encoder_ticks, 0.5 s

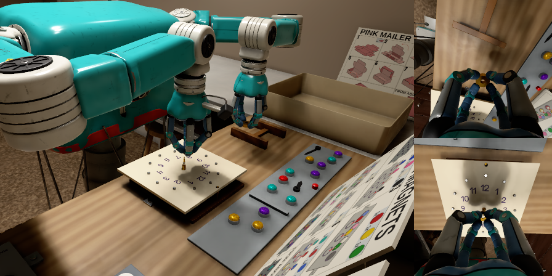R joints 91 36 -65 114 -86 96 53, 366 -55 93, 1 0 -100, -72 -69 0, 9, tips 0 -12 122, 13 0 123, 0 11 123, -12 0 123. L joints 86 53 -64 120 -85 95 146, 388 153 93, 1 1 -100, 48 88 1, 21, tips 0 17 123, 17 0 123, 0 -18 123, -17 0 123. Torso joints 310. Base. Camera 735 -515 419, -51 73 -46, 80 60 6
3082,2454,1309,3341,1065,3143,2650,9,0,-12,122,13,0,123,0,11,123,-12,0,123,3028,2657,1323,3415,1085,3128,3709,21,0,17,123,17,0,123,0,-18,123,-17,0,123,310,0,0,2048

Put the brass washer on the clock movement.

3075,2455,1307,3353,1065,3139,2654,0,0,-9,121,7,0,120,0,6,121,-6,0,121,3028,2657,1323,3415,1085,3128,3709,6,0,12,121,10,2,121,-1,-12,121,-10,2,120,310,0,0,2048
